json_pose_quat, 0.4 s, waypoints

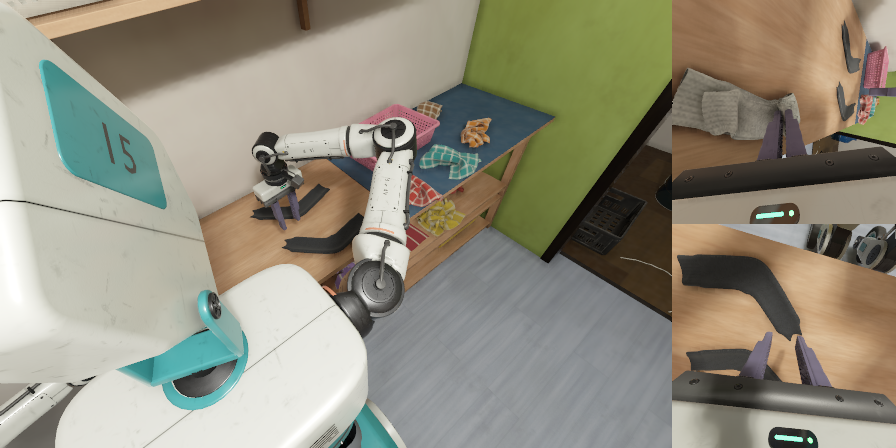R 470 -290 110, 0 0 -100, -9 100 0, 40. L 395 60 34, 23 -71 -67, 21 -64 74, 6. Base. Camera -134 -81 773, 56 -35 -75, -60 -79 -9
{"right": {"position": [0.470, -0.290, 0.110], "rotation": [0.001, -0.044, 0.999, 0.001], "gripper": 0.040}, "left": {"position": [0.395, 0.060, 0.034], "rotation": [0.402, 0.902, 0.143, 0.062], "gripper": 0.006}, "base": [0.000, 0.000, 0.000]}

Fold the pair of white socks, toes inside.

{"left": {"position": [0.396, 0.058, 0.037], "gripper": 0.020}}
